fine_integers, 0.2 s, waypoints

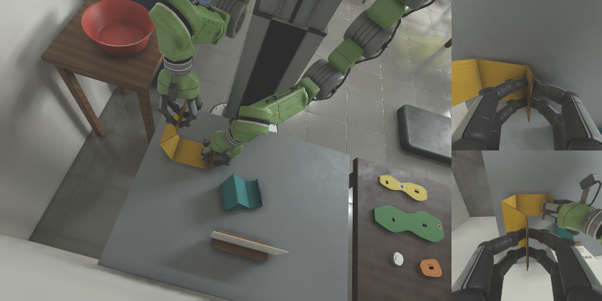R 445 -241 203, 22 12 -97, -4 99 11, 0, tips 18 -6 142, 18 7 143, -18 5 144, -18 -6 145. L 441 -139 20, 6 -31 -95, -3 95 -31, 0, tips 18 8 142, 18 -4 140, -18 -4 141, -18 8 142. Base. Camera 789 -137 776, -45 5 -89, -23 96 17
44524,-24063,20260,-420,29160,1699,0,1841,-563,14212,1842,665,14258,-1842,529,14421,-1842,-627,14461,44078,-13859,1970,-583,30478,-4798,0,1792,822,14203,1842,-418,14043,-1842,-434,14118,-1842,774,14228,0,0,0

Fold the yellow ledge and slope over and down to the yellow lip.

44498,-21169,18507,-473,29168,1282,0,1842,722,13463,1842,-1147,13243,-1842,-2479,12319,-1842,2169,12764,44053,-13632,1814,-632,30060,-7000,0,1803,-253,13676,1842,1123,13212,-1842,1472,12919,-1842,-1381,13044,9,17,2
